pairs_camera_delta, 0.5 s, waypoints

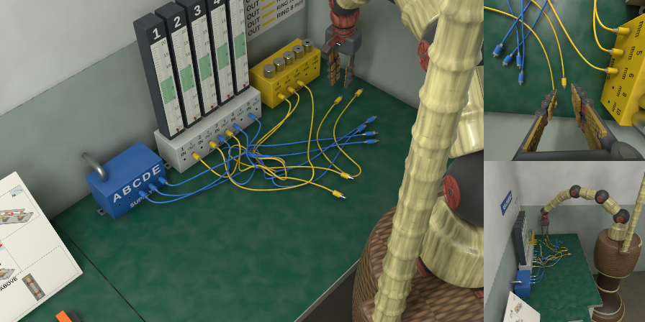R 295 -245 1681, 9 63 77, -78 -44 45, 32. Base. Camera 1186, -6 -67 -74

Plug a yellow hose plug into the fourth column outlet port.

position x=+1 y=+5 z=+6 rotation rx=+0.1 ry=-0.2 rz=-0.4 | base forward=+0 left=+0 turn_left=+0.0
